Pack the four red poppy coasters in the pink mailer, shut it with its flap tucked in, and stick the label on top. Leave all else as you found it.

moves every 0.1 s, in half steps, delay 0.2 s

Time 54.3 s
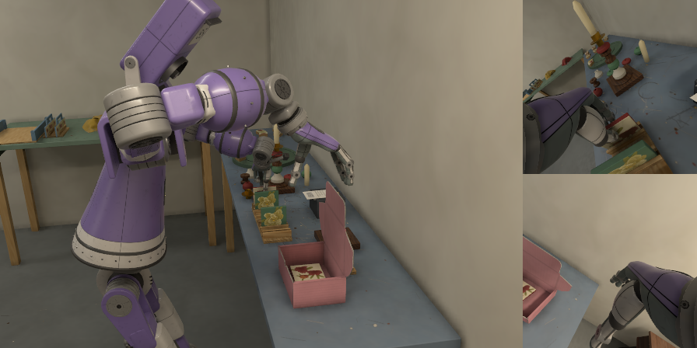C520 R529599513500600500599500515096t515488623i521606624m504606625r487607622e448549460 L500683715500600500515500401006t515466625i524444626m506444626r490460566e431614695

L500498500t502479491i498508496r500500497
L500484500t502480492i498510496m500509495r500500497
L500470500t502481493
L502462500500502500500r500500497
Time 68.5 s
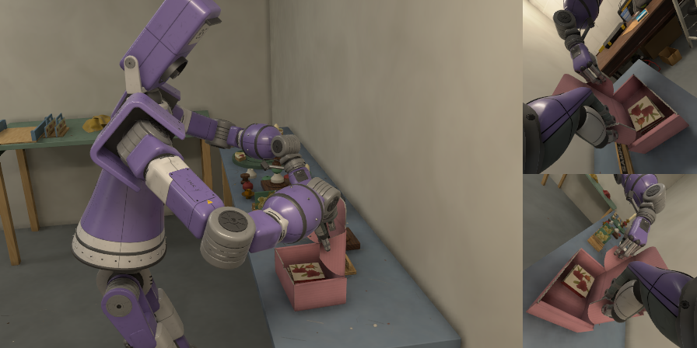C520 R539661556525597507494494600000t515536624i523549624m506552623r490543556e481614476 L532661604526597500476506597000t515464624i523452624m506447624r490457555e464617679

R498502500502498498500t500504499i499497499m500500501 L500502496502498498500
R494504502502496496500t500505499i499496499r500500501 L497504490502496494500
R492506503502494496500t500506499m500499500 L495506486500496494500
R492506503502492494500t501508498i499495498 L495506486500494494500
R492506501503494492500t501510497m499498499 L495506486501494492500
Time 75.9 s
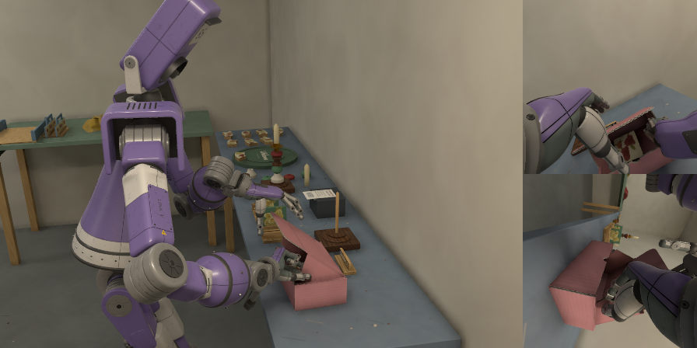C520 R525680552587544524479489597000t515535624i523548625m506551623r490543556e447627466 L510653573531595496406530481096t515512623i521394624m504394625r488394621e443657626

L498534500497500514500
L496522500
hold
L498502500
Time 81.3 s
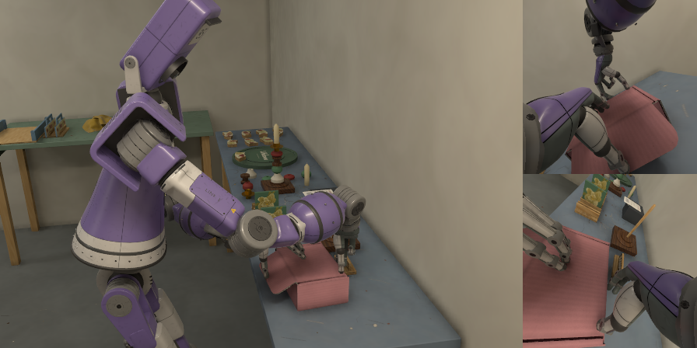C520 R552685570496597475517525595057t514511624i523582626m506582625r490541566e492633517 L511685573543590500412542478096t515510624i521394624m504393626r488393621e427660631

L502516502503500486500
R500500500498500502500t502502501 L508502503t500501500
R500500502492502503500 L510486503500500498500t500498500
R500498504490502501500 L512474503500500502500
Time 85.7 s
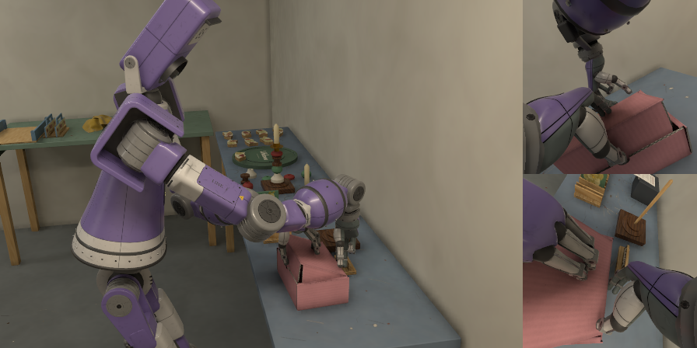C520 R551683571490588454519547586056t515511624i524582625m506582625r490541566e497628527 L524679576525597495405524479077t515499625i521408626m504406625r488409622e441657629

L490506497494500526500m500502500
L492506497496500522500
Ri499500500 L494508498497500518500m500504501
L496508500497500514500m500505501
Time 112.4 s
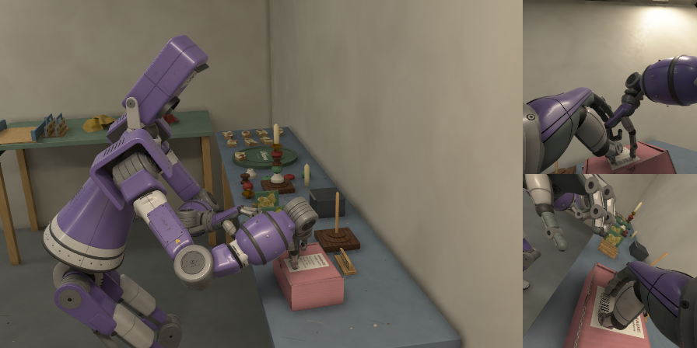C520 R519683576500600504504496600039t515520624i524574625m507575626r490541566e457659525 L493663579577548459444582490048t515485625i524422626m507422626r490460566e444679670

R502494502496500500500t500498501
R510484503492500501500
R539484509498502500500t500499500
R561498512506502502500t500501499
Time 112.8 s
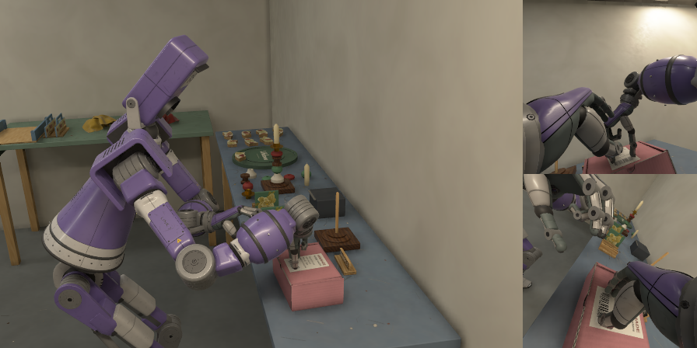C520 R519682576500600503504497600040t515519625i524574625m506575626r490541566e458658526 L493663579577548459443582490048t515485625i524422626m507422626r490460566e444679670

R543514507506500500500
R508524501
R494516498
hold
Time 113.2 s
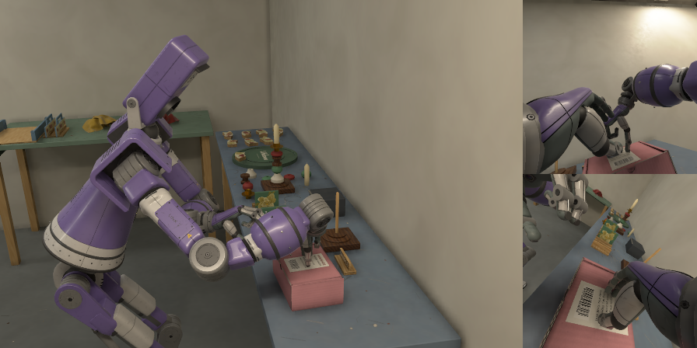C520 R529682578500600504504496600040t515519624i524574625m506575626r490541566e465657531 L493663579577548459443582490048t515485625i524422626m507422626r490460566e444679670

R498510502490500503500t502499501
R498510504480500503500
R498508500486500501500t502499501
R500508498496500500500m501501501
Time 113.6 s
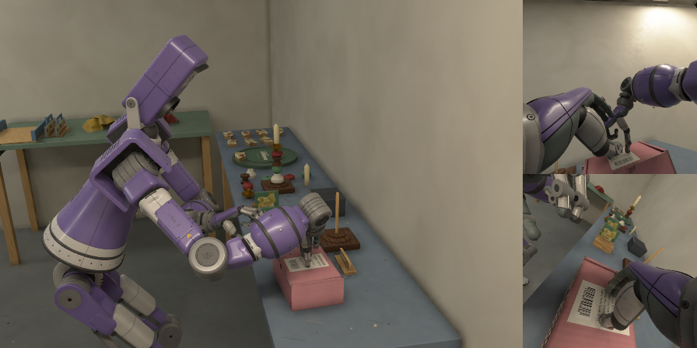C520 R528683578500600499504501600040t514519624i524574625m506574625r490541566e465657531 L493663579577548459443582490048t515485625i524422626m507422626r490460566e444679670

R502498496504500502500
R510486497506500502500t500500499
R539486507500500500500
R559496514494500500500
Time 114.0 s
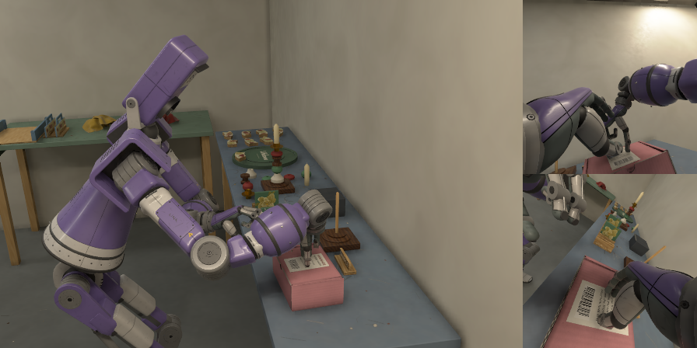C520 R529682578500600498504502600041t516519625i524574625m507575625r490541566e466656532 L493663579577548459443582490048t515485625i524422626m507422626r490460566e444679670

R541514511t499500500
R512524503
R496516498498502498500
R496514496500502500500m499501501
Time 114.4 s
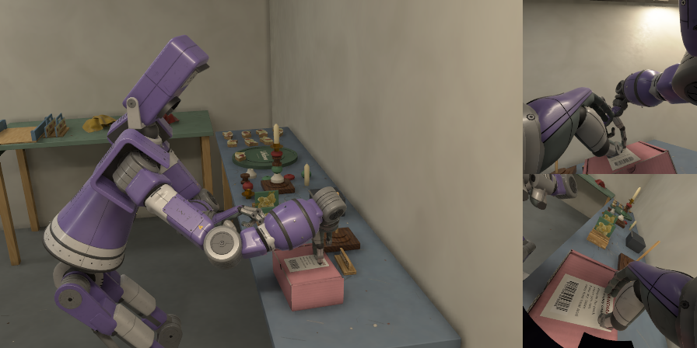C520 R537682580499600496504504600040t515519624i524574625m507574625r490541566e473652538 L493663579577548459443582490048t515485625i524422626m507422626r490460566e444679670

R498512494508500501500
R497512492516500501500
Rm500501501
R498510498
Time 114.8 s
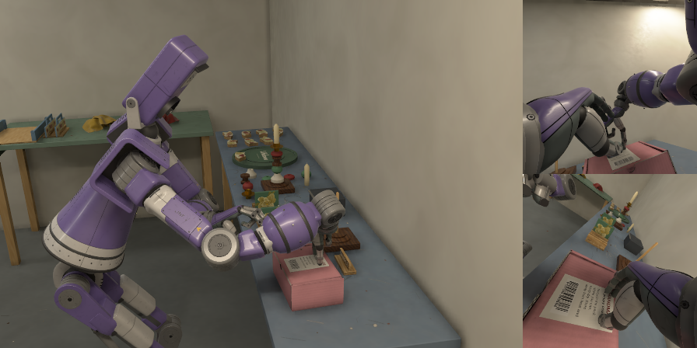C520 R537682580500600502505498600040t515519624i524574625m506574625r490541566e472653538 L493663579577548459443582490048t515485625i524422626m507422626r490460566e444679670

R498498500496500500500t501499501
R498482500492500501500
R492458499494500500500
R481442493
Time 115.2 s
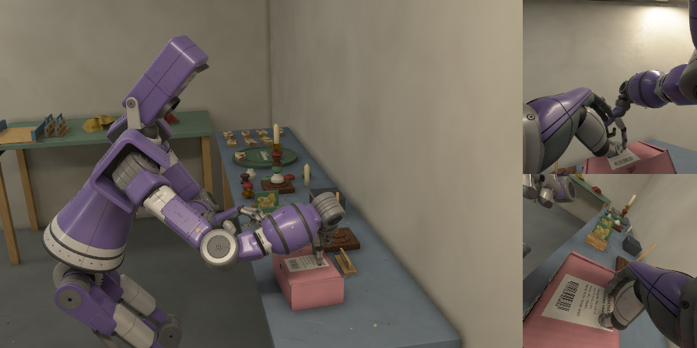C520 R537682579500600502505498600040t515519624i524574625m506575626r490541566e471654537 L493664579577548459443582490048t515485625i524422626m507422626r490460566e444679670

R474436472
R468436448
R465436436e478460443
R468440438e478456443
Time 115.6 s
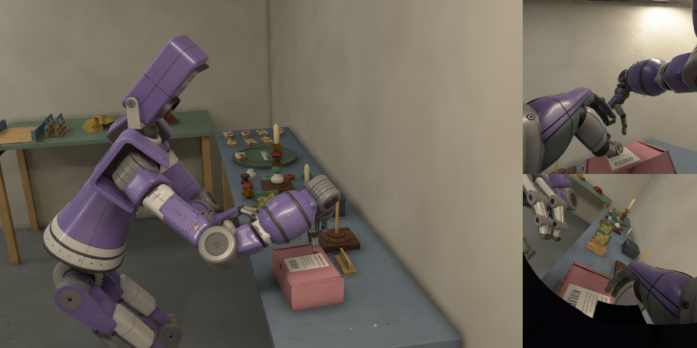C520 R533669575500600500505500600040t515519625i524574625m506575626r490541566e471650534 L493663579577548459443582490048t515485625i524422626m507422626r490460566e444679670

R479462459
R493488486
hold
hold
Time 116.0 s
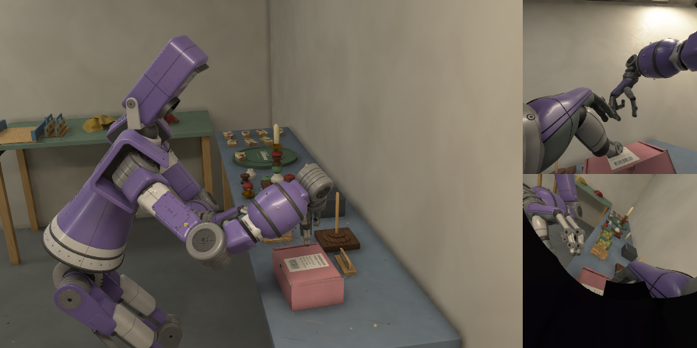C520 R527659564500600500505500600040t515519625i524574625m506575626r490541566e467643523 L493663579577548459443582490048t515485625i524422626m507422626r490460566e444680670

hold
hold
R500500500
hold
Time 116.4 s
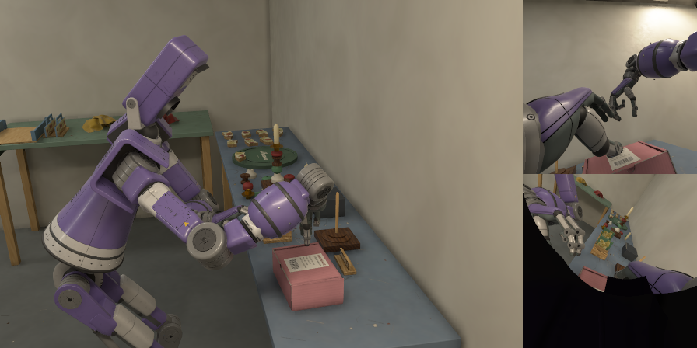C520 R527659564500600500505500600040t515519625i524574625m506575626r490541566e467643524 L493663579577548459443582490048t515485625i524422626m507422626r490460566e444679670

hold
hold
hold
hold
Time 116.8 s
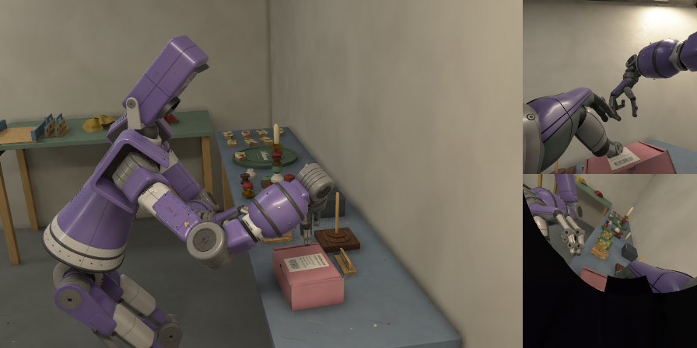C520 R527659564500600500505500600040t515519625i524574625m506575626r490541566e467643524 L493663579577548459443582490048t515485625i524422626m507422626r490460566e444679670

hold
hold
hold
hold
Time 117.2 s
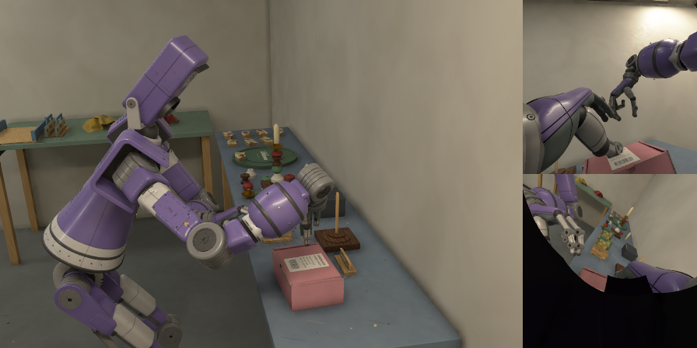C520 R527659564500600500505500600040t515519625i524574625m506575626r490541566e467643524 L493663579577548459443582490048t515485625i524422626m507422626r490460566e444679670

done
